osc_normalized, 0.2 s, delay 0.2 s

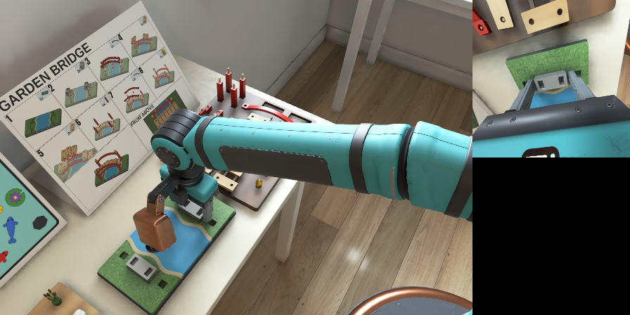R 680 -80 36, 0 0 -100, -97 24 -1, 67. Camera 427 311 786, 22 -58 -79, -93 -35 -1

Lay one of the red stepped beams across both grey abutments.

[0.040, -0.114, 0.181, 0.000, 0.001, 0.014, -0.21]
